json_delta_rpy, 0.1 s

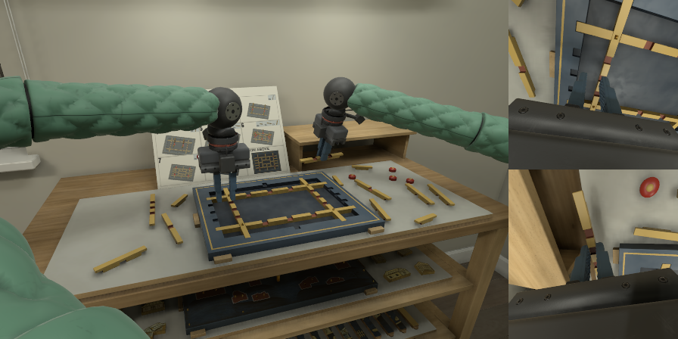R 895 -217 74, 28 2 -96, -96 -9 -28, 11. L 720 130 70, 0 0 -100, -1 -100 0, 21. Base. Camera 65 253 416, 88 -26 -39, -29 -96 -1

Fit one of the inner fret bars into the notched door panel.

{"right": {"position": {"x": -8.9, "y": 7.9, "z": 0.2}, "rotation": {"roll": -0.3, "pitch": 0.8, "yaw": 4.0}, "grip": 0.00}, "left": {"position": {"x": 8.5, "y": 19.6, "z": 0.4}}}
